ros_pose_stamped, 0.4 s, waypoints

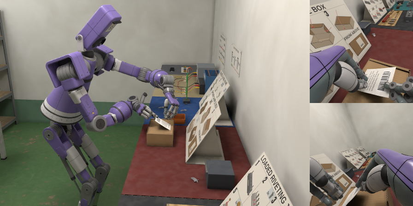R 493 -42 952, 89 -21 -40, -4 -92 40, 0, tips 7 45 123, 18 44 123, 6 44 67, -10 41 60. L 548 -19 950, -24 -34 -91, -82 57 0, 0, tips 15 -41 125, 21 -51 126, 4 -50 125, -12 -51 122. Base. Camera 893 -1582 1586, -24 91 -33, 97 26 0
right_pose: {position: {x: 0.4930, y: -0.0415, z: 0.9515}, orientation: {x: 0.833, y: 0.090, z: 0.514, w: 0.184}}
right_gripper: {position: 0.0000}
right_thumb: {thumb_x: 0.0069, thumb_y: 0.0450, thumb_z: 0.1234}
right_index: {index_x: 0.0178, index_y: 0.0443, index_z: 0.1233}
right_middle: {middle_x: 0.0062, middle_y: 0.0440, middle_z: 0.0672}
right_ring: {ring_x: -0.0101, ring_y: 0.0411, ring_z: 0.0596}
left_pose: {position: {x: 0.5483, y: -0.0187, z: 0.9505}, orientation: {x: 0.452, y: -0.866, z: 0.099, w: 0.189}}
left_gripper: {position: 0.0000}
left_thumb: {thumb_x: 0.0149, thumb_y: -0.0406, thumb_z: 0.1245}
left_index: {index_x: 0.0208, index_y: -0.0511, index_z: 0.1258}
left_middle: {middle_x: 0.0043, middle_y: -0.0496, middle_z: 0.1254}
left_ring: {ring_x: -0.0123, ring_y: -0.0513, ring_z: 0.1219}
base: {forward: 0.0000, left: 0.0000, turn_left: 0.000}

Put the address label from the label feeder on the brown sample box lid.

right_pose: {position: {x: 0.4832, y: -0.0425, z: 0.9256}, orientation: {x: 0.835, y: 0.091, z: 0.511, w: 0.184}}
right_thumb: {thumb_x: 0.0150, thumb_y: 0.0499, thumb_z: 0.1232}
right_index: {index_x: 0.0177, index_y: 0.0419, index_z: 0.1225}
right_middle: {middle_x: 0.0062, middle_y: 0.0439, middle_z: 0.0670}
right_ring: {ring_x: -0.0102, ring_y: 0.0411, ring_z: 0.0595}
left_pose: {position: {x: 0.5458, y: -0.0491, z: 0.9380}, orientation: {x: 0.451, y: -0.867, z: 0.099, w: 0.188}}
left_thumb: {thumb_x: 0.0155, thumb_y: -0.0446, thumb_z: 0.1231}
left_index: {index_x: 0.0211, index_y: -0.0480, index_z: 0.1248}
left_middle: {middle_x: 0.0043, middle_y: -0.0494, middle_z: 0.1246}
left_ring: {ring_x: -0.0123, ring_y: -0.0512, ring_z: 0.1219}
base: {forward: 0.0000, left: -0.0001, turn_left: 0.000}
